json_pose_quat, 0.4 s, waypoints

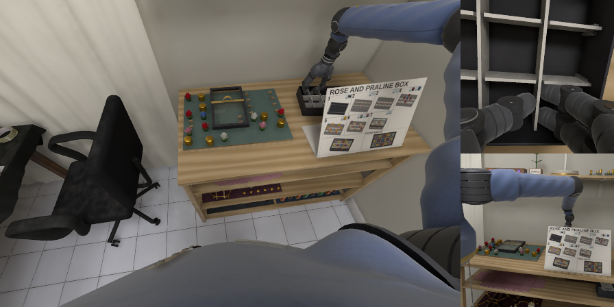R 925 -539 39, 1 11 -99, 7 99 11, 1, tips 0 -13 176, 15 11 178, -15 10 179. Base. Head -6 57. Camera 128 -15 717, 54 -5 -84, -10 -99 0
{"arm": {"position": [0.925, -0.539, 0.039], "rotation": [0.002, 0.038, 0.998, 0.056], "gripper": 0.001, "thumb": [0.000, -0.013, 0.176], "index": [0.015, 0.011, 0.178], "middle": [-0.015, 0.010, 0.179]}, "base": [0.000, 0.000, 0.000], "head": [-0.103, 0.988]}

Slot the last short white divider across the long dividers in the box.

{"arm": {"position": [0.925, -0.539, 0.051], "gripper": 0.014, "thumb": [0.000, -0.019, 0.176], "index": [0.015, 0.018, 0.178], "middle": [-0.015, 0.017, 0.179]}, "head": [-0.101, 0.988]}
